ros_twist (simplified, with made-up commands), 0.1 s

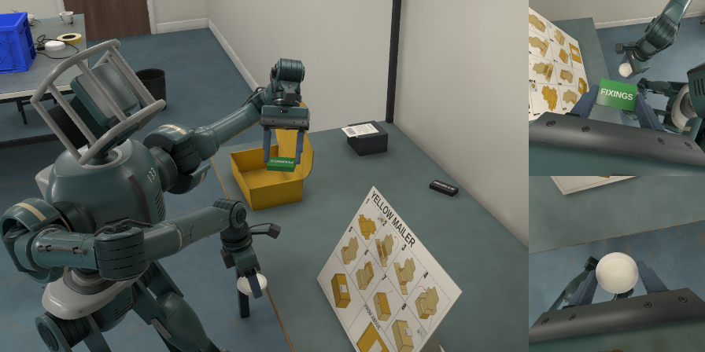R 370 97 141, 12 17 -98, 80 -59 -1, 69. L 344 272 382, 25 -55 -79, -91 -41 0, 64. Base. Camera 1090 -777 1090, -52 69 -51, 81 59 -4

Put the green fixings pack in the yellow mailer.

right_twist: {linear: {x: 0.000, y: 0.000, z: 0.000}, angular: {x: 0.00, y: 0.00, z: 0.00}}
right_gripper: {position: 0.066}
left_twist: {linear: {x: 0.000, y: 0.000, z: 0.000}, angular: {x: 0.00, y: 0.00, z: 0.00}}
left_gripper: {position: 0.062}
cmd_vel: {linear: {x: -0.040, y: 0.094}, angular: {z: 0.25}}
